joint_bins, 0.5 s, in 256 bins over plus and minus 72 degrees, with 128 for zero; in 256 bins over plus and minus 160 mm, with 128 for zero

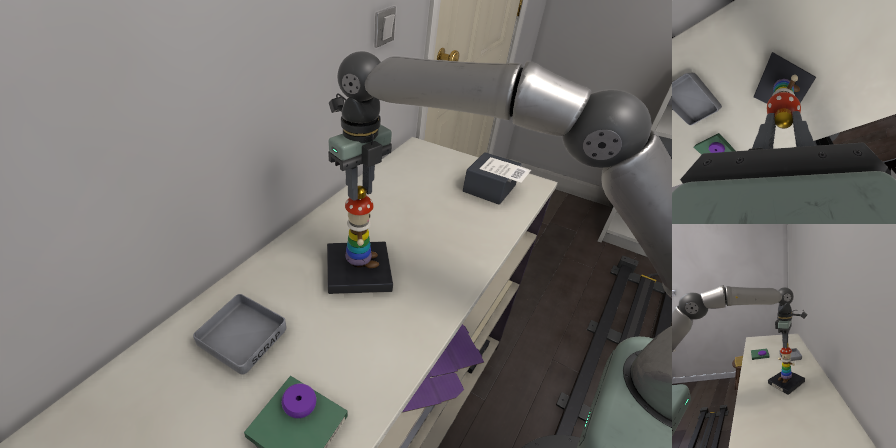R joints -11 37 -2 57 1 87 27, 648 105 223, -1 0 -100, -31 -95 0, 25. Torso joints 400. Camera 243 680 701, 49 -60 -63, -79 -62 -2

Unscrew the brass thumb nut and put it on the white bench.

138 129 148 128 116 129 28 32 128
